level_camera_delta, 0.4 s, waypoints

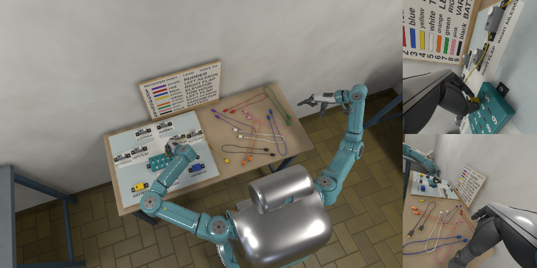R 521 1106 655, -28 95 -13, -85 -17 51, 72, tips 15 -12 123, 16 105 124, 6 44 74. L -209 1298 504, -52 84 -17, 33 1 -94, 6, tips 15 -32 124, 15 -61 126, 7 -45 63. Base. Camera 1356, -2 90 43, 100 2 0

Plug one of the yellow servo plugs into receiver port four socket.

R500500500t500500500i500500500m500500500 L498497498510501469508t500506500i499493500m500502504
